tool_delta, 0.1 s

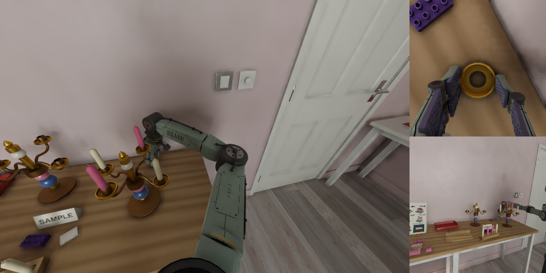R -276 536 525, -23 97 7, 29 0 96, 50. Base. Camera 560, 0 59 80, 100 0 0

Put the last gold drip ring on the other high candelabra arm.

R509498464500500499491 B500500500
